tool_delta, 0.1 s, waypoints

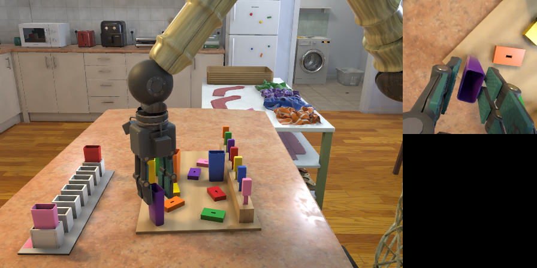R -95 364 663, 0 100 0, 84 0 54, 36. Base. Camera 454, 0 34 94, 100 -1 0

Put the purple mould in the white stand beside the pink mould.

R501500503500500501500 B500500500
